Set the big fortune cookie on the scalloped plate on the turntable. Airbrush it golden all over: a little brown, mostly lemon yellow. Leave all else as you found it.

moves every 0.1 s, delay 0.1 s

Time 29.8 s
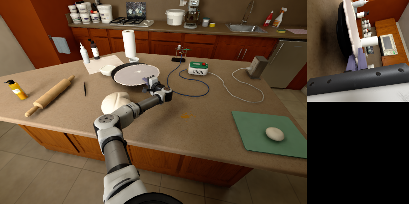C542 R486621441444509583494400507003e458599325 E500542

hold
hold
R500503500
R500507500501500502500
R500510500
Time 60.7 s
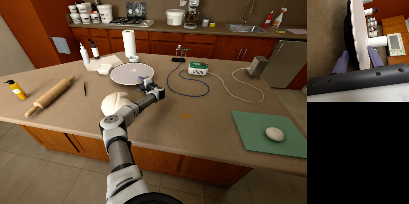C542 R479630449446517583490401514049e461602326 E500542

R511499484
R511499483
R511499483
R511494485498502499500
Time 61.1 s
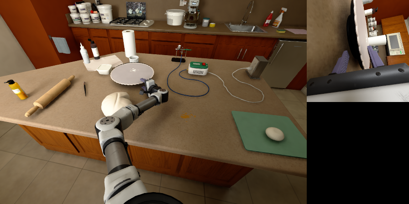C542 R484630442446517583490401514049e458602325 E500542

R509481489493506496500
R508469490489509494500
R508466487487510493500e476473491
R508469482486510493500
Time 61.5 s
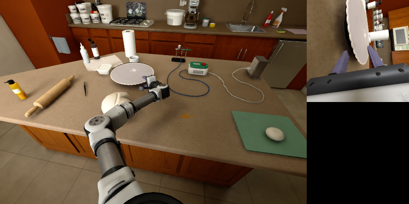C542 R487619437457532584485405529049e449595322 E500542

R507471477486511494500
R507472473486511495500
R506472470486511495500
R506474470486511495500e481479485
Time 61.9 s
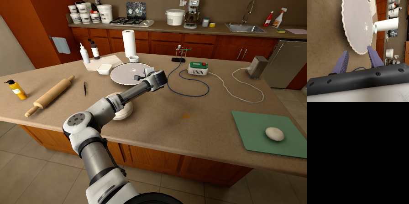C542 R490607426473552581484415550049e439585316 E500542

R506478471486511495500e483478486
R506481472486509495530
R505486474485504494500
R504489476485498493500
